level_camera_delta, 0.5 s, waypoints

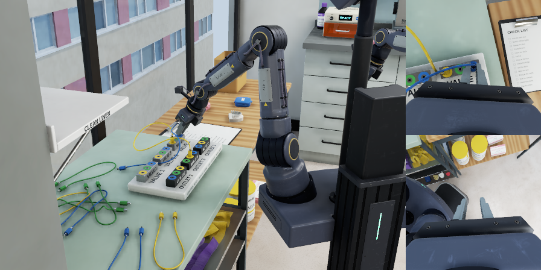R 587 576 1740, -32 93 19, 50 0 87, 30. L -89 708 1662, -43 85 32, 59 0 81, 11. Base. Camera 788, 0 40 92, 100 1 0

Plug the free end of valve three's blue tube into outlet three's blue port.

R500500500 L500500499499500499514 B500500500
